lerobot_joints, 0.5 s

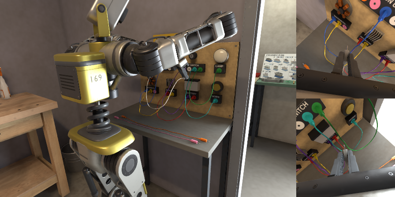R joints 112 33 -107 118 -109 84 -66, 468 -128 274, 53 -16 -83, -44 -89 -11, 13. L joints 111 28 -108 118 -110 87 -62, 459 112 263, 54 21 -81, 44 -89 6, 13. Torso joints 475. Base. Camera -417 -600 461, 73 62 -29, 63 -77 -5
{"right_j1.pos": 112.4, "right_j2.pos": 33.4, "right_j3.pos": -106.6, "right_j4.pos": 118.1, "right_j5.pos": -108.8, "right_j6.pos": 84.0, "right_j7.pos": -66.1, "right_grip.pos": 11, "left_j1.pos": 111.5, "left_j2.pos": 27.8, "left_j3.pos": -107.7, "left_j4.pos": 118.0, "left_j5.pos": -109.9, "left_j6.pos": 87.4, "left_j7.pos": -61.7, "left_grip.pos": 11, "t1.pos": 475.2, "forward.pos": 0.0, "left.pos": 0.0, "turn_left.pos": 0.0}

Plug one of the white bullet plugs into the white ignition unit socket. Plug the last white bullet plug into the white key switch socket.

{"right_j1.pos": 110.2, "right_j2.pos": 29.3, "right_j3.pos": -102.7, "right_j4.pos": 100.6, "right_j5.pos": -106.2, "right_j6.pos": 70.8, "right_j7.pos": -98.0, "right_grip.pos": 0, "left_j1.pos": 110.8, "left_j2.pos": 25.0, "left_j3.pos": -103.8, "left_j4.pos": 99.0, "left_j5.pos": -106.8, "left_j6.pos": 74.5, "left_j7.pos": -96.4, "left_grip.pos": 0, "t1.pos": 475.2, "forward.pos": 0.1, "left.pos": 0.0, "turn_left.pos": 0.0}
